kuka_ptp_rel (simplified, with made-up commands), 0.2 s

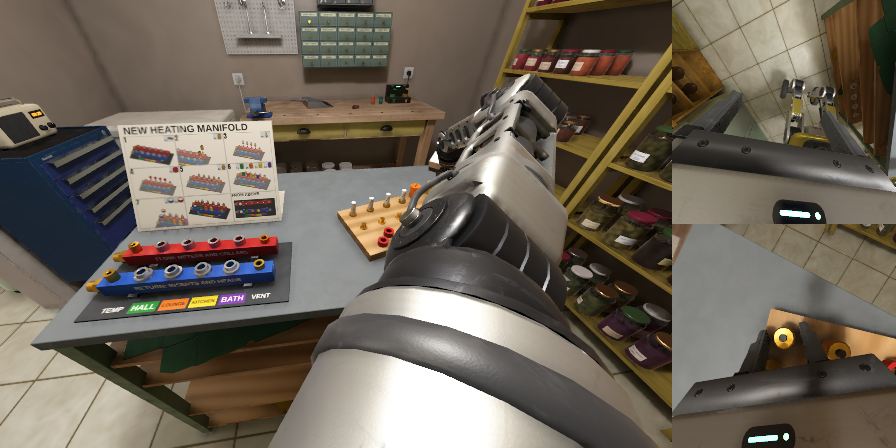R joints 35 106 -90 48 -65 39 48, 70 -873 55, -11 -51 -86, -98 21 0, 42. L joints -6 128 38 115 137 -95 43, 305 264 318, 0 0 -100, 0 -100 0, 110. Torso joints 382. Base. Head -62 38. Camera 81 -76 427, 37 -69 -62, -88 -47 0

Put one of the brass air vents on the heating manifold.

R: PTP_REL {A1 0.00, A2 -0.15, A3 -0.23, A4 -0.06, A5 0.13, A6 -0.19, A7 0.02}
